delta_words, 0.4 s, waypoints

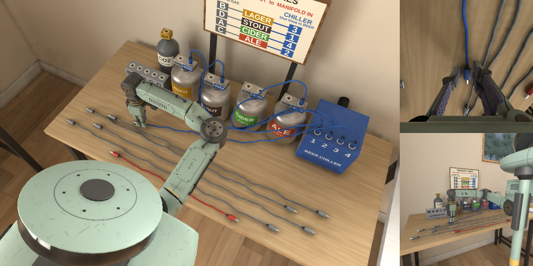R -243 1134 759, 0 100 1, -22 1 -97, 28. Base. Camera 1950, 1 85 52, 100 -1 0

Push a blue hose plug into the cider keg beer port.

R down 16 near 1 tipaway 0 B500500500
